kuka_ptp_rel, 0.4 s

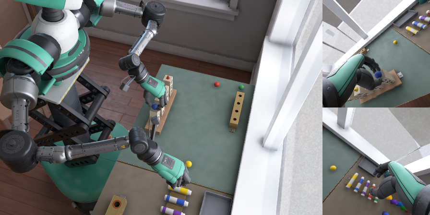R joints 87 66 -78 96 66 -60 34, 601 -327 192, 0 0 -100, 100 1 0, 41, tips 16 19 124, 24 75 125, 6 75 125, -10 41 66, -21 39 59. L joints 80 26 -85 119 37 -95 88, 437 -20 145, 0 0 -100, -100 0 0, 19, tips 15 -26 124, 23 -61 125, 7 -60 125, -10 -40 65, -21 -39 59. Torso joints 224. Base. Camera 708 -805 1157, -19 60 -78, 95 31 1

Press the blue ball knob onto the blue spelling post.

R: PTP_REL {A1 0.00, A2 0.06, A3 0.00, A4 0.08, A5 -0.01, A6 0.00, A7 0.03}
R: GRIP(41.6)
L: PTP_REL {A1 0.11, A2 -0.07, A3 0.21, A4 0.23, A5 0.19, A6 -0.35, A7 0.04}
L: GRIP(4.0)
L: SET_thumb({thumb_x 0.9, thumb_y -2.7, thumb_z 0.0})
L: SET_middle({middle_x -0.7, middle_y 1.9, middle_z -0.5})
L: SET_ring({ring_x 0.0, ring_y 0.1, ring_z -2.4})
L: SET_little({little_x 0.5, little_y 0.0, little_z -2.4})
